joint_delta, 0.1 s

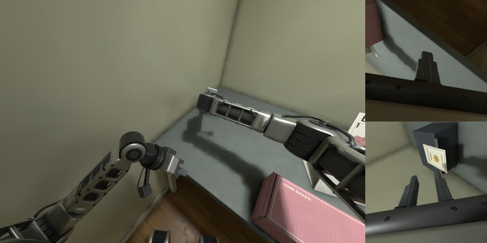R joints 68 15 -82 74 8 -72 1, 664 -83 937, 85 -19 -49, -45 23 -86, 30. L joints 9 24 -33 131 49 -89 33, 300 22 873, 8 -60 -80, 39 75 -53, 0. Torso joints 421. Base. Camera 122 7 1297, 71 7 -70, 9 -100 0

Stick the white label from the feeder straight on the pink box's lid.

R444481431451304533615500 B500500500
